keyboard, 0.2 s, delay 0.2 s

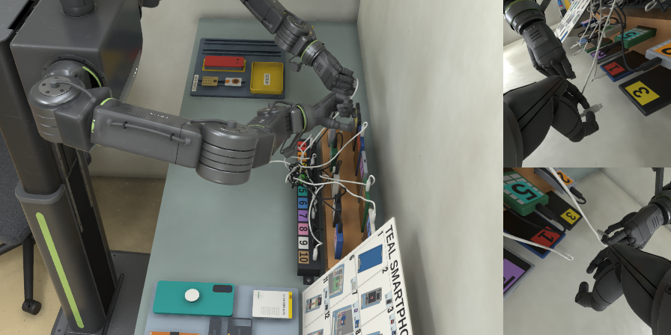R 240 876 1023, 97 14 -22, 22 0 98, 9, tips 14 24 90, 15 55 91, 5 36 63, -8 34 56, -18 33 50. L 253 878 1144, 92 38 -4, 5 0 100, 1, tips 16 -29 91, 15 -47 92, 5 -37 53, -9 -36 47, -18 -35 42. Base. Camera 1109, 0 71 71, 100 0 0

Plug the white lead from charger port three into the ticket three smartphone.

R> x1 L> d1 f5 x1 thumb -1 1 1 index -1 -2 2
